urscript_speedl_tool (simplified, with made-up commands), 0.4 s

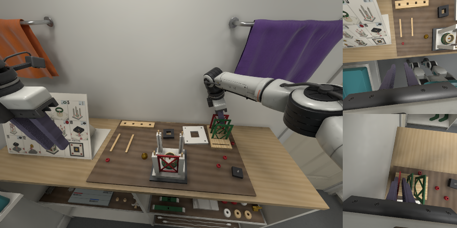R 264 435 465, 38 92 3, -7 6 -100, 14. L -322 280 203, 0 100 0, 100 0 -2, 31. Base. Head 4 40. Camera 1377, 0 64 77, 100 0 0

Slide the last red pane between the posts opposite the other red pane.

right: speedl(in_tool([-0.001, 0.005, 0.020, 0.00, 0.00, 0.00]), a=5)
right: rq_move(255)
left: speedl(in_tool([0.000, 0.000, 0.000, 0.00, 0.00, 0.00]), a=5)
left: rq_move(194)
set_base([0.000, 0.000, 0.000])
set_head([0.00, 0.00])
